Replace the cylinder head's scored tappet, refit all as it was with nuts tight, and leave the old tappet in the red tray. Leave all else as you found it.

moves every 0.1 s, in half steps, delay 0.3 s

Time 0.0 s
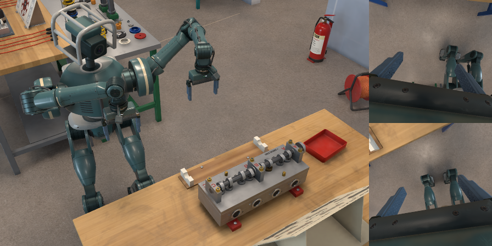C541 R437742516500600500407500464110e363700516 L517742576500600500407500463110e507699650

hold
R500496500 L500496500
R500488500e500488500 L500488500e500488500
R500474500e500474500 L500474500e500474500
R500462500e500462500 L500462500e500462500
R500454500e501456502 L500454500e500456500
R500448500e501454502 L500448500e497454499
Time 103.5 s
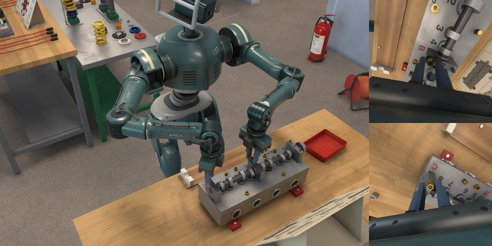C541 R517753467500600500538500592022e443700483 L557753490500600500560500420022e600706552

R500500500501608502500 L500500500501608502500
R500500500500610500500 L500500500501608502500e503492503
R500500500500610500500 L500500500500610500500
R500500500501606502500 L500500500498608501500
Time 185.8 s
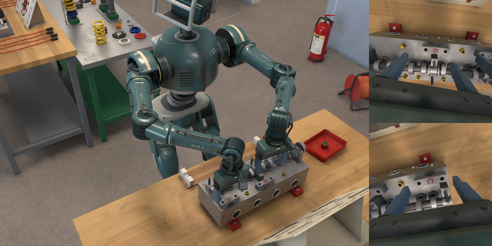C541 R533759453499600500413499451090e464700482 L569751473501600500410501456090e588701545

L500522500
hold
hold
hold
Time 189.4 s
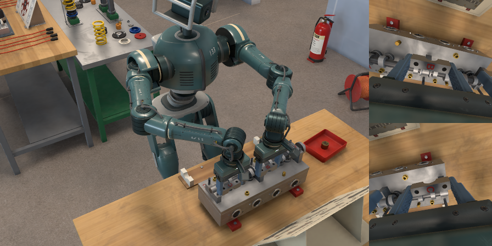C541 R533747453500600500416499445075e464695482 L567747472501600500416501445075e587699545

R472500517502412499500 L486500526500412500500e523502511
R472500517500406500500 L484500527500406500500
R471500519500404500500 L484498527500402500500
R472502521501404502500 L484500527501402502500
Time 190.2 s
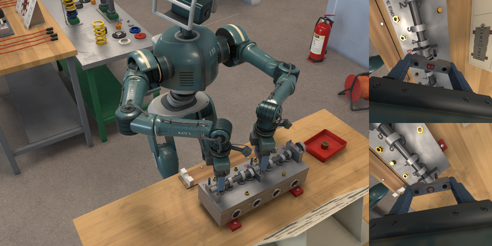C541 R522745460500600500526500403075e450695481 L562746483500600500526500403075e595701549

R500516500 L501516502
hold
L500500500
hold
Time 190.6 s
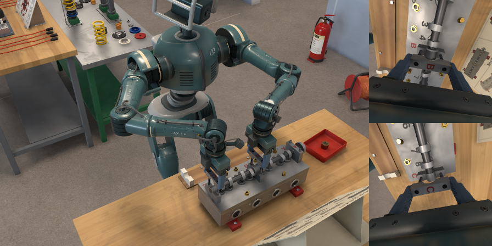C541 R520748461500600500549500413075e448696482 L561749485500600500548500412075e596702550

hold
hold
R500498500
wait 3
R499508498 L500508500
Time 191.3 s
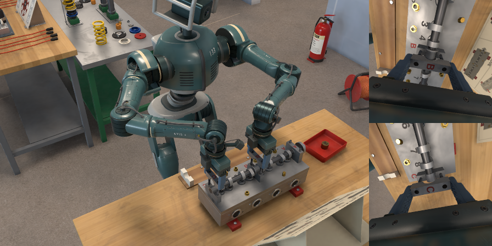C541 R520748461500600500549500413075e448696482 L561749485500600500548500412075e596702550

R499516498 L500516500
R499518498 L502518499
R500516500 L502514499
L500508500
hold
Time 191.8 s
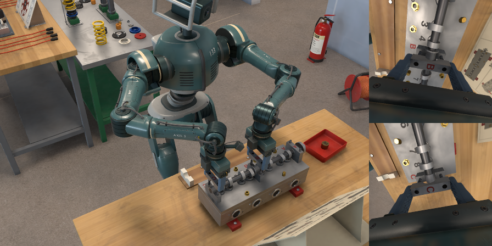C541 R520751461500600500549500413075e448697481 L561751485500600500548500412075e596703550

hold
R500500500
R500502500 L500500500
R500510500 L500508500
R500518500 L500520500500498500500
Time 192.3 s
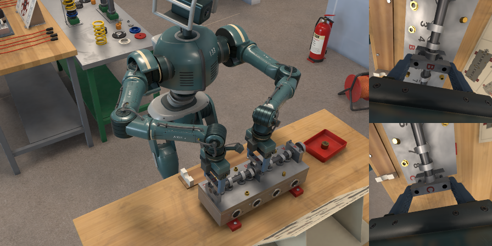C541 R520752461500600500549500413075e448697481 L561752485500600500548500412075e596704550

R500526500 L500528500
R500530500 L500530500
R500524500 L502522499
R500514500 L502514499
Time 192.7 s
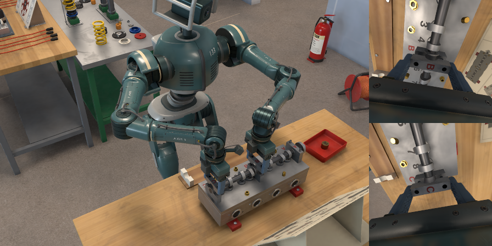C541 R520755461500600500549500413075e448699481 L561756485500600501549500413075e596706550

R500506500 L500508500
R500504500
hold
hold
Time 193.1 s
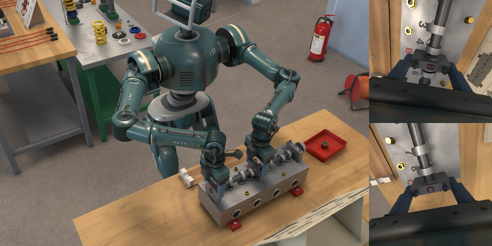C541 R520759461500600500549500413075e448701481 L561759484501600500549500413075e596708551

R500502500500500500515 L500502500500500500515
hold
hold
hold
R500500500
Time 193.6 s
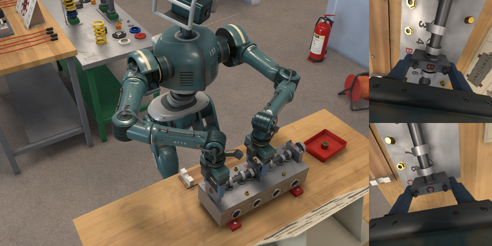C541 R520759461500600500549500413084e448701481 L561759484501600500549500413079e597708551

hold
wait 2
R500484500 L500484500
R500466500 L500468500
R500454500 L498456501500502500500
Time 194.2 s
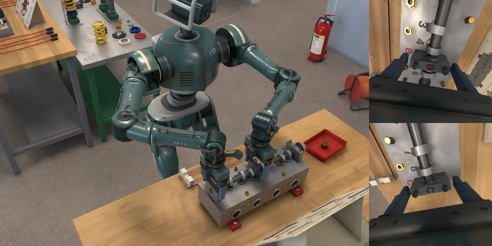C541 R520759461500600500549500413090e448701481 L561760484501600500549500413090e597708551

R501454502 L500454504500506500500
R502464512500498500500 L502462512500520500500
R504478522500498500460e498494501 L504476522500536500460e517484511
R505488530500498500460e498488501 L505488530500552500460e527488520
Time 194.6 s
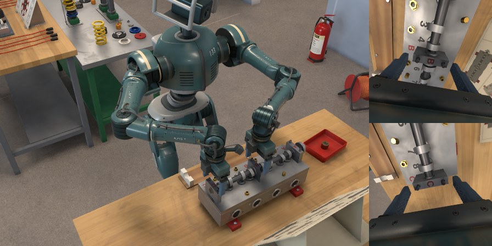C541 R520751461500600500549500413090e448698481 L561751485501600500547499412090e597704551

R504496539501496502460e496486501 L508496538500564500460
R505500543501496502460e498494501 L507500542502572499460
R508502544500496500460 L506502545502576499460
R507510547502496499464 L507510547502578499465
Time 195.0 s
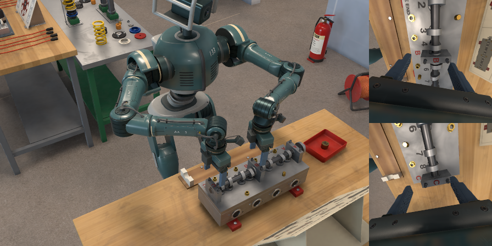C541 R521748468500600500551500414071e447695482 L562748491501600499513499401070e602702554

R507522547502496499500 L508522544503574501500
R506540532500496500500 L507542531501554502500
R503554514 L503556514500526500500
R500554504 L501552504
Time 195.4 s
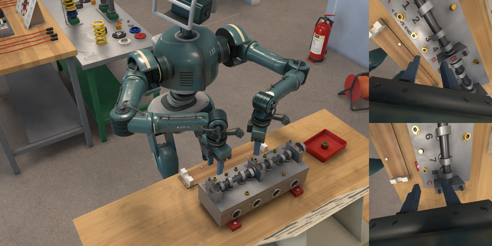C541 R523750477500600500553500415035e448696482 L563750501501600500457500410034e608704560

R498540501 L500538500
R500522500 L500522500500500500500
hold
hold
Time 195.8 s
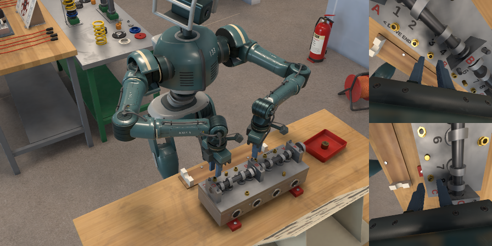C541 R523760479500600500554500416026e448701481 L564760503501600500447500415026e610710562

hold
hold
hold
L499498498
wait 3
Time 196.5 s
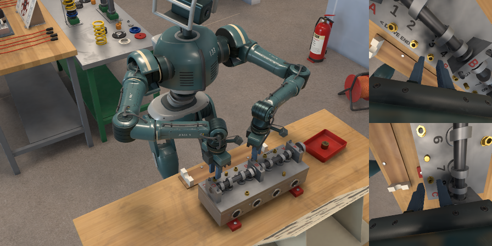C541 R523761479500600500554500416026e448702481 L564761503501600500446500416026e610710562

R500514500 L503514501500498500500
R500526500 L503526501e501506502
R502528499 L502530499500498500500
R502524499500498500500 L502524499
R500514500 L500516500
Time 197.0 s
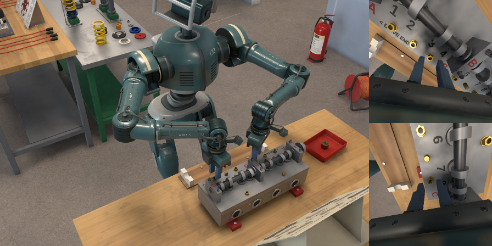C541 R523763479500600500554500416026e448703481 L564763503501600500447501415026e610711562

hold
hold
R500500500500500500474 L500498500500500500474
hold
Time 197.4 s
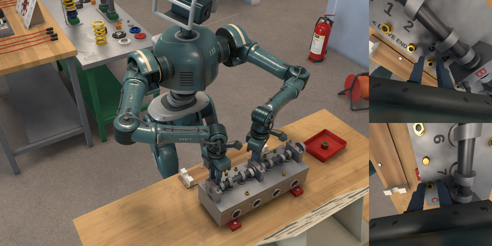C541 R523767479500600500555500416026e448705481 L564768502501600500448500415026e610712563

hold
hold
hold
hold
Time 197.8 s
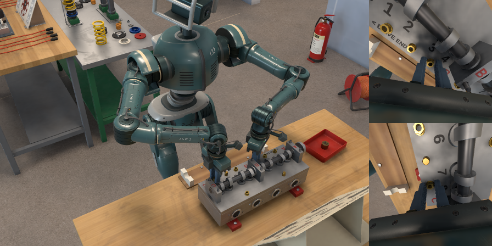C541 R523767479500600500555500416013e448705481 L564767502501600500448500415013e610712563

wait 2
R500486500 L500492500
R500466500500496500500 L498482501
R500442500500474500500e497468499 L498466501500494500500
R500428500502448499500e498460501 L500454500500486500500e499486496
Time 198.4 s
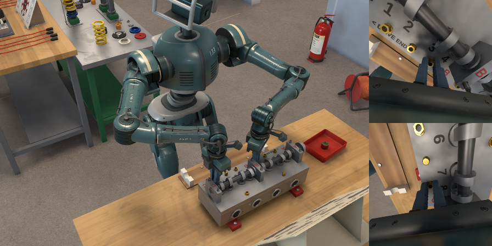C541 R523766479500600500555500416012e448704481 L564767502501600500448500415012e610712563

R497430497500426500500 L500446500500466500500e501478497
R495446491500414500500 L498444501500448500500e500470496
R493462486500408500500 L499448496500442500500
R491478482500404500500 L495458491500440500500
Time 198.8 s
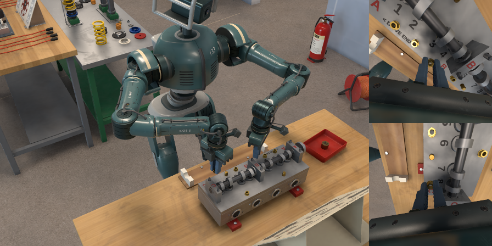C541 R523752479500600500580500440012e448697481 L564758502501600500459500409012e610708562

R490490478500404500500 L490470480500436500500
R489498476500404500500e492498501 L486480473500434500500
R488500474500404500500e492498501 L481490466500432500500
R488500474500402500500e492500501 L480496463500432500500
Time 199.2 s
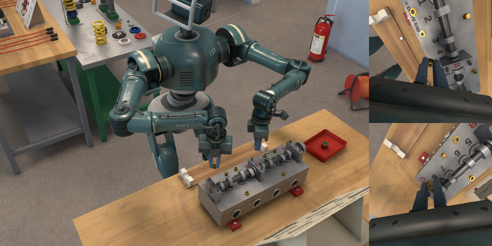C541 R521747475500600500600500506012e446696482 L563748500501600500504500400012e608704560

R487500475499404498500e492500501 L483500466500442500500
R487500477499406498500 L487500471498452501500
R491504482500426500500 L491504482497470499500
R496510489500450500500 L495510493500486500500
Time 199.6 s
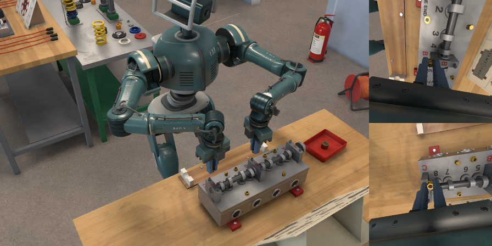C541 R518747470499600500571500571012e444696482 L559747493500600501550501413012e601703554

R498508494500474500500 L499508498500496500500
hold
R500500500 L500500500
R500500500500500500500
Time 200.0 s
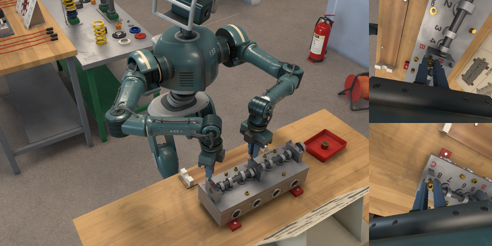C541 R517748467500600500537500593012e443697482 L558748490500600500562500422012e599703552

hold
R500502500 L500502500
R500510500 L500510500
R500520500 L500518500
R500522500 L500522500
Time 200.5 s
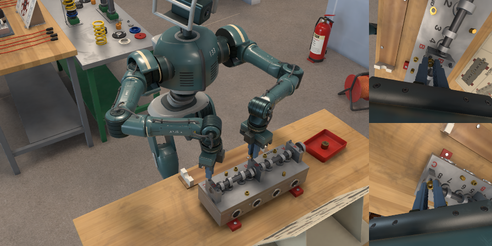C541 R517748467500600500537500593012e444697482 L558748490501600500562500422012e599704552

R500518500 L500518500
R500510500 L500512500
hold
hold
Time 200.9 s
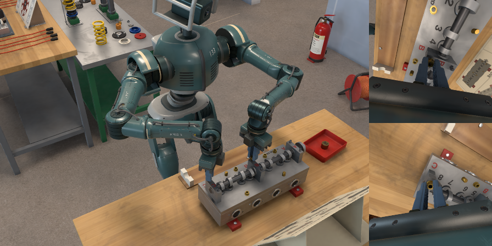C541 R517752467499600500537500593012e443699482 L558752491501600500562500422012e599706553

R500504500500546500500 L499502498500546500500e500494500
R500504500500592500500 L499502498500592500500
R500502500500610500500 L499502498500610500500
R500502500500612500500e500498500 L499502498501612502500e499494498
R500502500500612500500 L498502501501610502500
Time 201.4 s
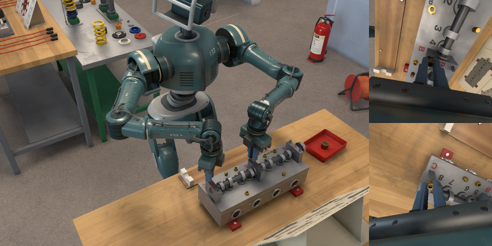C541 R517752467500600500557500582012e443699482 L558753491501600500543500410012e600705553

R500502500500614500500 L498502501500612500500
R500502500500612500500e500500500 L498502501500612500500
R500502500500610500500 L498502501500612500500
R500502500501612502500 L499502503502612499500e500492500
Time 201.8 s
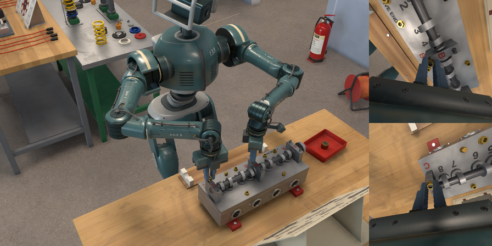C541 R517752467500600500599500513012e443699482 L558753490500600500462500407012e600704553

R500502500501614502500 L499502503502612499500
R500502500500612500500e498494501 L499502503502612499500
R500502500500610500500 L499502503502612499500
R500502500500612500500 L501502502502612499500e500494500
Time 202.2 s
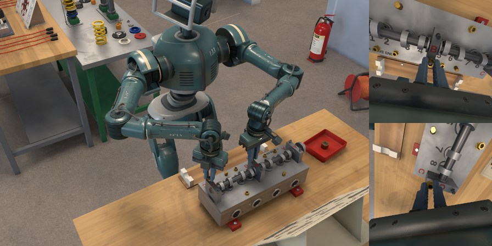C541 R517752467499600500577500436012e443699482 L558753490501600500406501466012e600703553

R500502500500612500500 L501502502502612499500
R500502500500612500500 L501502502502612499500
R500502500501612502500 L503502501502612499500
R500502500501612502500e502496499 L503502501502612499500e503496501
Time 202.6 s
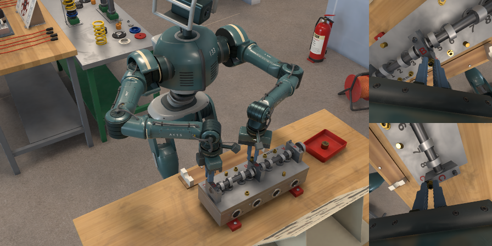C541 R517752467500600500505500400012e443698482 L557753490501600500411501546012e600703552

R500502500500612500500 L503502501500612500500
R500502500500612500500 L503502501500612500500
R500502500500610500500 L504502500500610500500
R500502500500610500500e500496500 L504502499500610500500e499496498
